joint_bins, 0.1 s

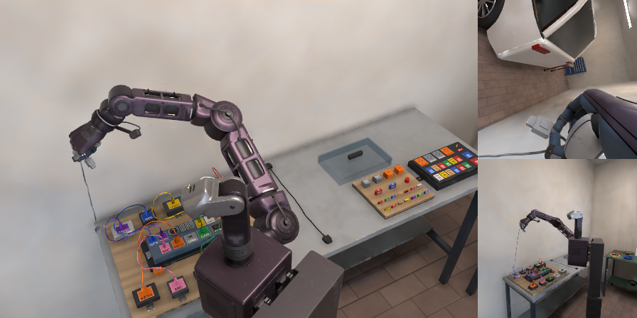R joints 128 21 -96 71 127 -59 -48, 551 42 568, 51 7 -86, -2 100 7, 0, tips 14 30 91, 16 44 92, 6 38 52, -9 36 47, -18 35 43. Torso joints 771. Base. Camera -372 423 1311, 52 -55 -65, -76 -65 -6

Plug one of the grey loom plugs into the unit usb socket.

128 128 128 128 128 128 128 1 128 128 128 128 128 128 128 128 128 128 128 128 128 128 128 128 128 128 128
